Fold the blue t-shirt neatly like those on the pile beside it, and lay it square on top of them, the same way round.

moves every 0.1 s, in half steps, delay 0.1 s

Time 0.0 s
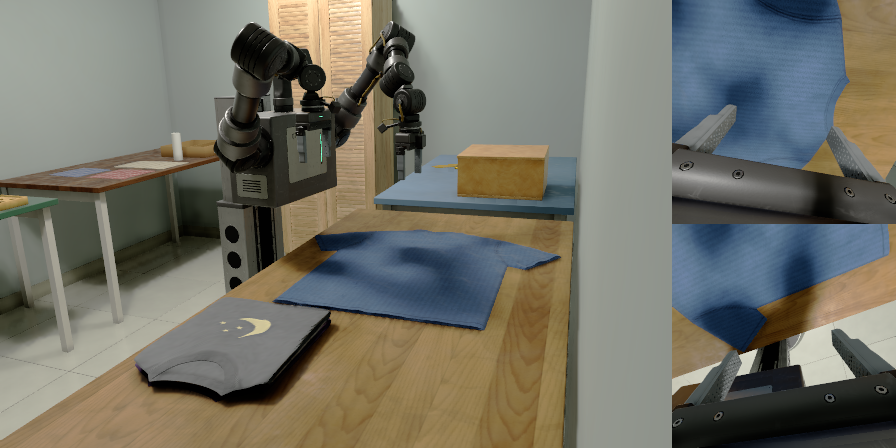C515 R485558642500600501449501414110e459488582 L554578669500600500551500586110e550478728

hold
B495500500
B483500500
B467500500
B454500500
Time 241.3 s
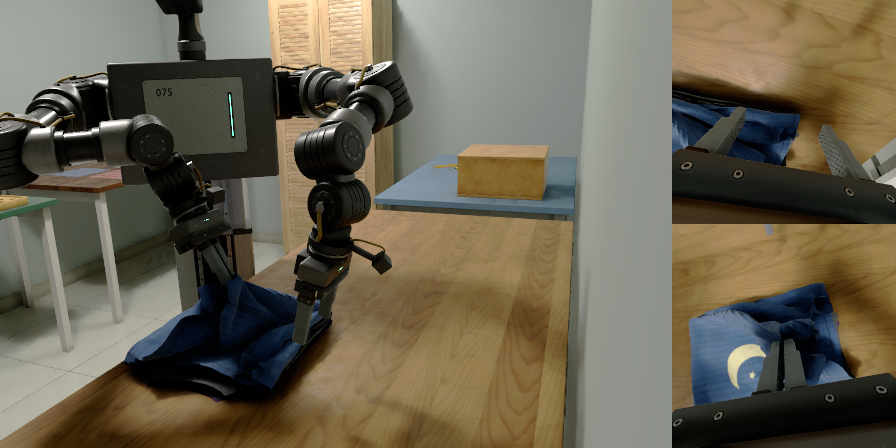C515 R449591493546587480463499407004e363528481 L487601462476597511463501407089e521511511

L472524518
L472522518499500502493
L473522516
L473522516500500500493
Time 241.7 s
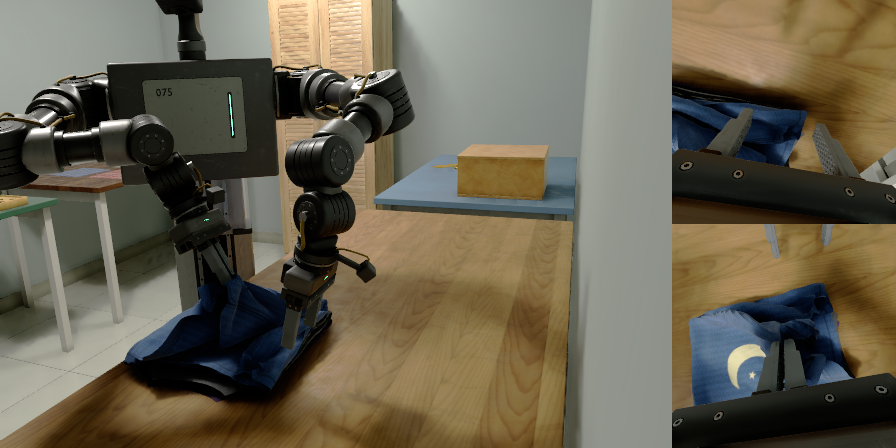C515 R449591493546587480463499407004e363528481 L482606466476597510463500407074e522515511

L472522515
L470522517500500500493
L470524517
L473522516
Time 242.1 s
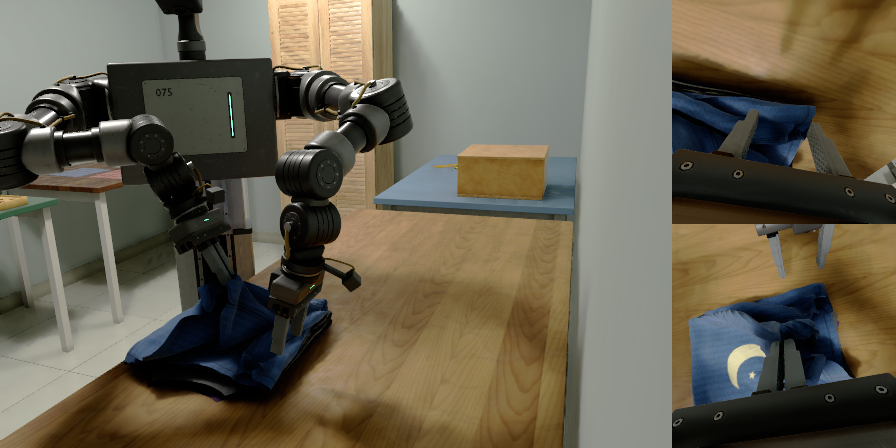C515 R449591493546587480463499407004e363528481 L476611469476597510463500407060e521518511

L476520516
L477520514
L482514510
L489508507
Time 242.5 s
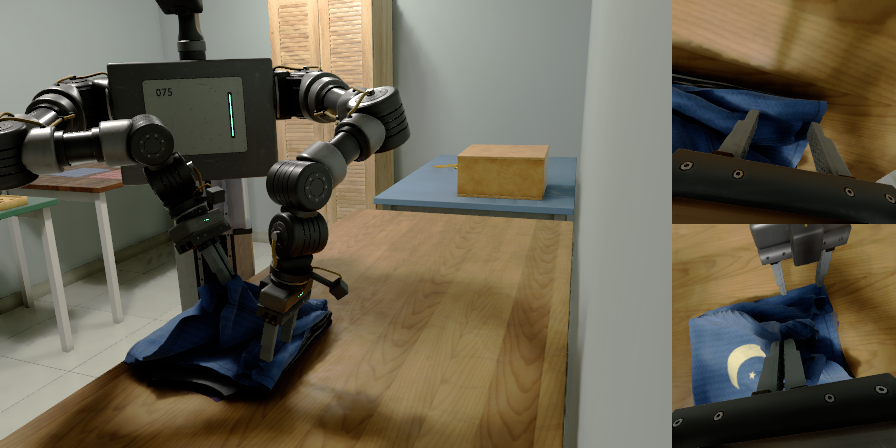C515 R449591493546587480463499407004e363528481 L471615472476597510463501407060e520522511

hold
hold
L500500500
hold
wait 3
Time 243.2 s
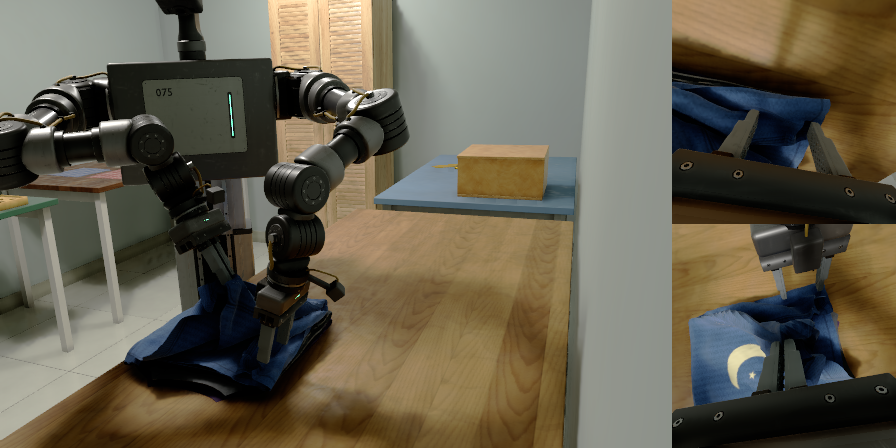C515 R449591493546587480463499407004e363528481 L470616473476597510463500407060e520523511

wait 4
L497504501
L497510501
L497518501
L496522502e492506497
L494522501e490508496
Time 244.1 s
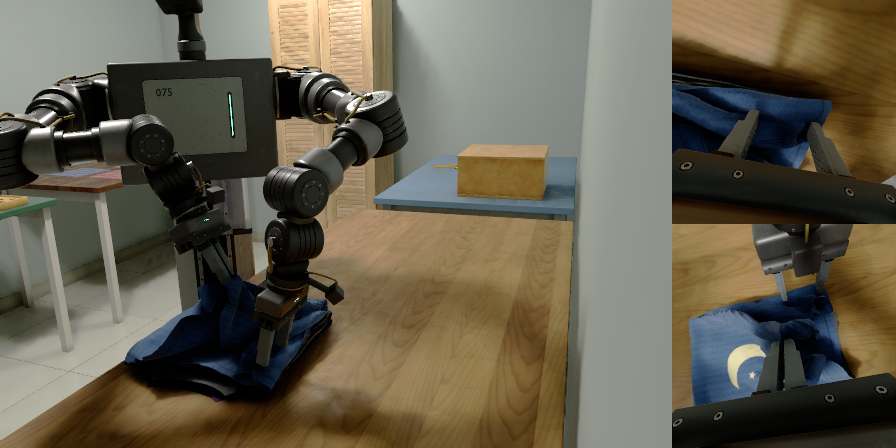C515 R449591493546587480463499407004e363528481 L469618473476597510463500407060e519524511

L496520500
L497518501
L496514502500500500497
L496508502500500500496
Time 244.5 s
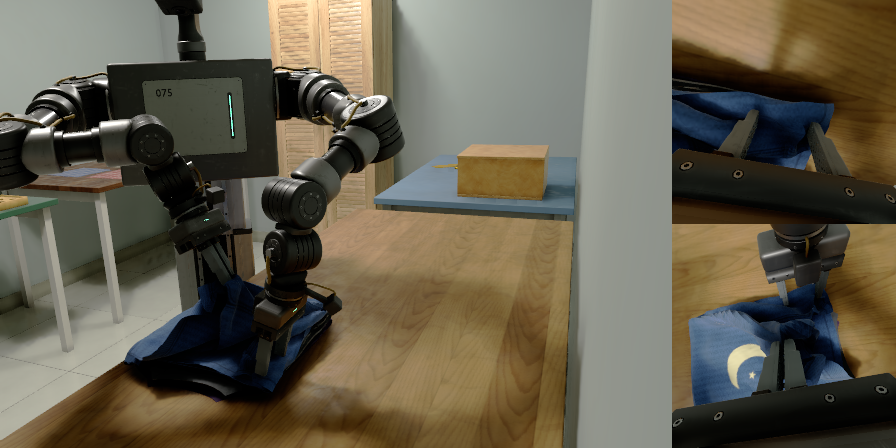C515 R449591493546587480463499407004e363528481 L468622473476597510463501407060e517526510

L493504503500500500508
L491500504
L485500505
L485500505
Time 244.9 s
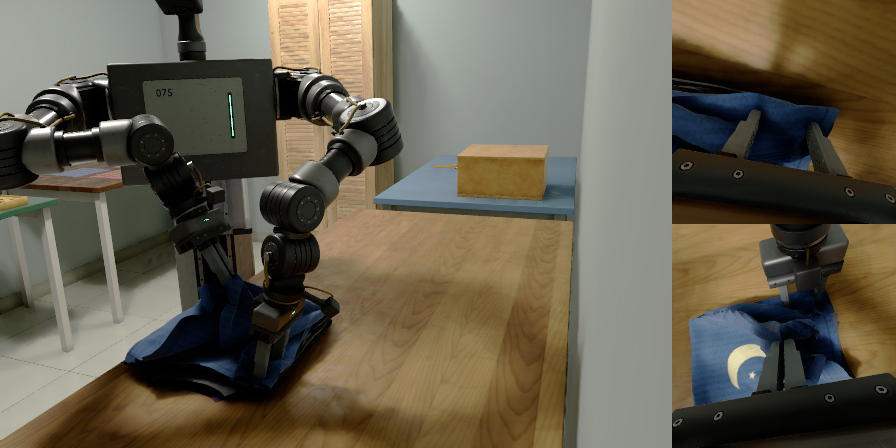C515 R449591493546587480463499407004e363528481 L467623473476597510463501407057e517527510

L485500505
L485498505
L485498505
L485500505
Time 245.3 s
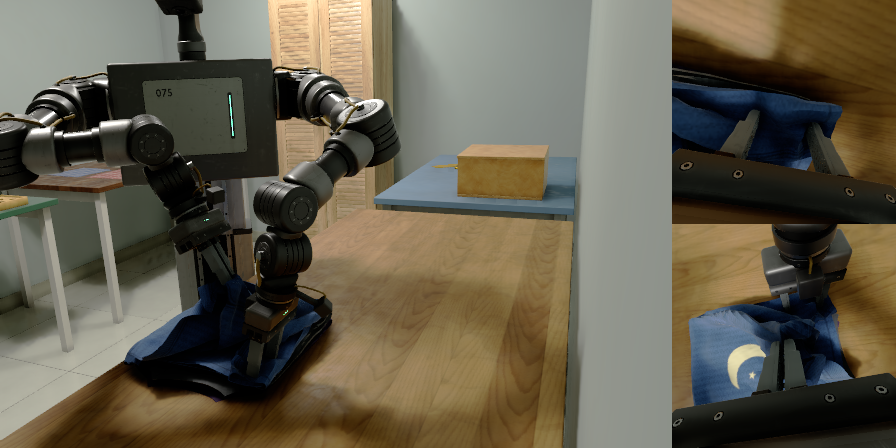C515 R449591493546587480463499407004e363528481 L464623474476597510463501407058e515528510

L485500505
L488500504
L491500504
hold
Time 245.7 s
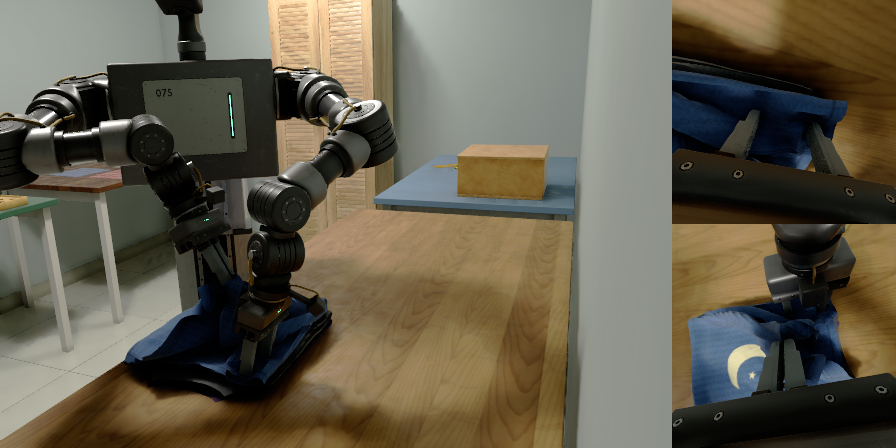C515 R449591493546587480463499407004e363528481 L461623475476597510463501407058e514528510

hold
hold
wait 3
L500494500
L500484500
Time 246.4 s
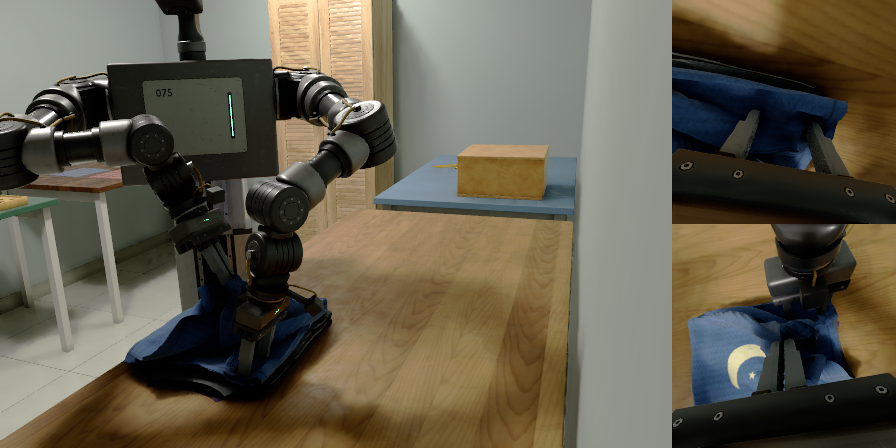C515 R449591493546587480463499407004e363528481 L461623476476597510463501407058e514528509

L503470499
L504460498
L508454495
L510454495
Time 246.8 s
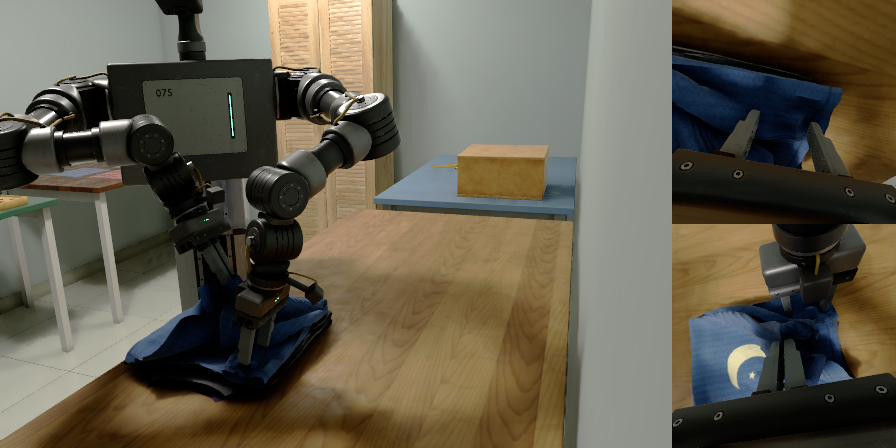C515 R449591493546587480463499407004e363528481 L461617475476597510463500407058e516525509

L514458492500502500500
L518464490500502500505
L525468487
L528470485500500500514
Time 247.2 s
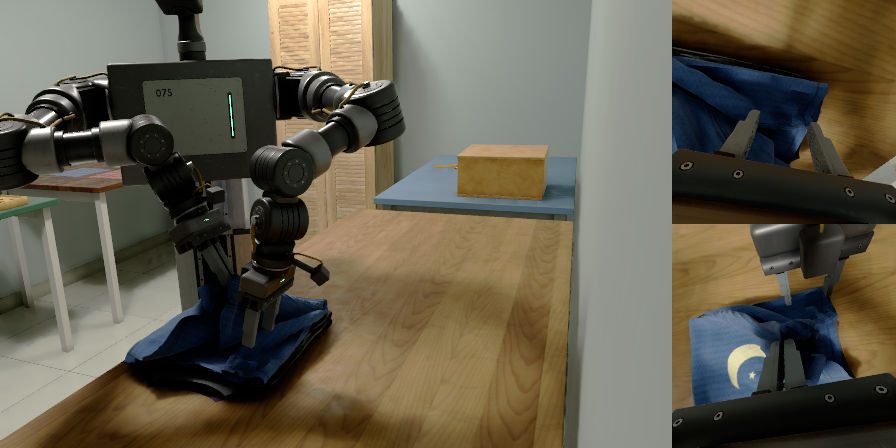C515 R449591493546587480463499407004e363528481 L465608473476597510463500407058e518519510

L532470483
L538472481500500500524
L545474477
L551478475500500500533
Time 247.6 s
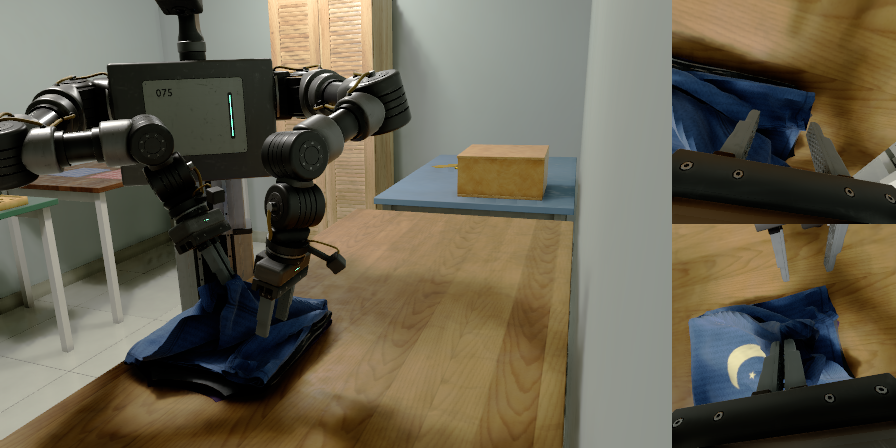C515 R449591493546587480463499407004e363528481 L472602469476597510463500407058e521514511

L555482473
L558486473500500500527
L557490474
L551494475501500498510
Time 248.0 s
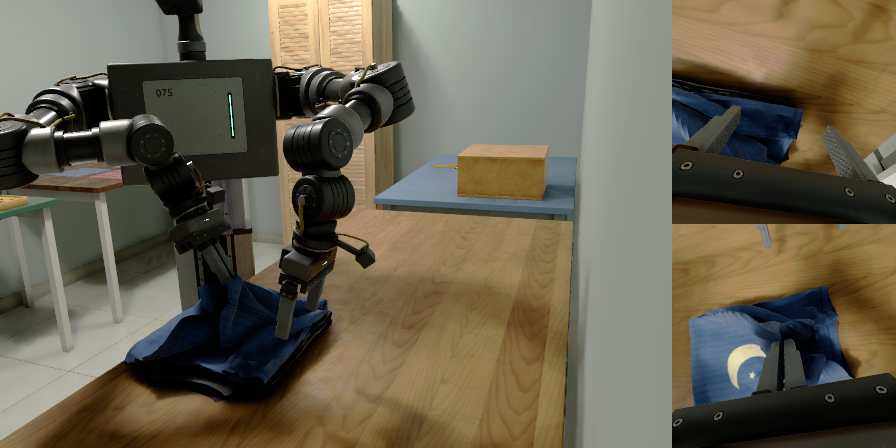C515 R449591493546587480463499407004e363528481 L484599464476596510463500407100e522511511

L536496480
L522498488
L510498495
hold
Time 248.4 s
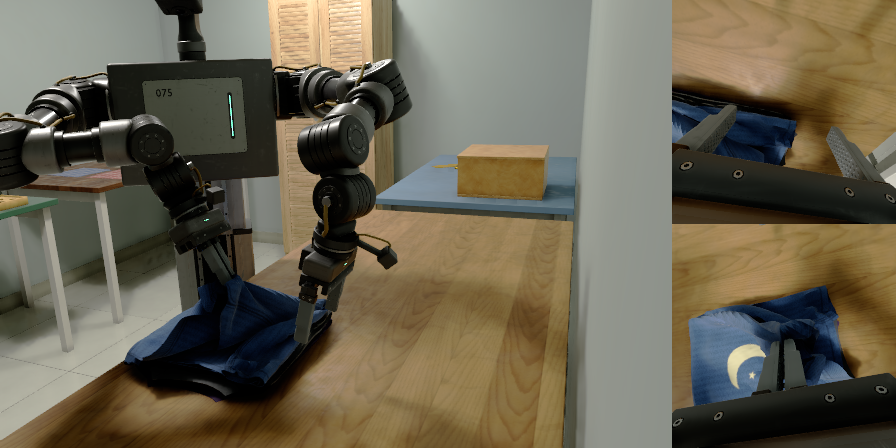C515 R449591493546587480463499407004e363528481 L490598460476597510463501407110e520510511

L500500500
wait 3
R500500500
R502502497
R504504493
